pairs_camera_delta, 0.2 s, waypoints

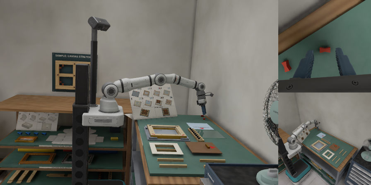R 550 172 2206, 19 98 5, -39 12 -91, 40. Base. Camera 567, 5 -99 -16

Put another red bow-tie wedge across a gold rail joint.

position x=+0 y=+6 z=+1 rotation rx=-0.1 ry=+1.0 rz=+0.2 | base forward=+0 left=+0 turn_left=+0.0
